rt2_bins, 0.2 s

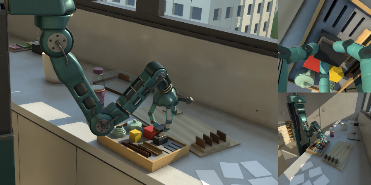R 501 19 972, 0 0 -100, -91 -42 0, 30, tips 0 -20 150, 22 13 152, -21 12 151. Base. Camera -145 -1353 1663, 34 87 -35, 94 -34 7

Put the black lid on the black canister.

0 128 129 124 127 129 130 228 128 128 128 128 128 128 128 128 128 128 128 128
